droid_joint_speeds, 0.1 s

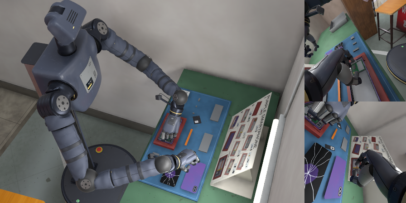R joints 32 34 -35 87 67 -49 -57, 622 -160 105, 43 5 -90, 32 92 21, 8, tips 17 31 106, 18 63 108, 7 44 74, -9 40 66, -21 39 59. L joints 36 18 -49 83 72 -77 -53, 459 9 41, -11 -2 -99, 9 100 -3, 20, tips 17 -22 106, 17 -70 107, 6 -43 74, -10 -40 65, -21 -39 58. Torso joints 824. Camera 719 -955 1548, -20 60 -78, 96 26 -5

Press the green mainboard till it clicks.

[0.00, 0.00, 0.00, -0.01, 0.00, 0.00, -0.01, 0.92, 0.000, 0.000, 0.000, 0.000, 0.000, 0.000, 0.000, 0.000, 0.000, 0.000, 0.000, 0.000, 0.000, 0.000, 0.000, -0.07, 0.12, -0.03, 0.30, -0.22, 0.14, 0.06, 0.84, 0.000, -0.016, 0.001, 0.001, 0.032, 0.000, 0.000, 0.000, 0.000, 0.000, 0.000, 0.000, 0.000, 0.000, 0.000, 0.000]
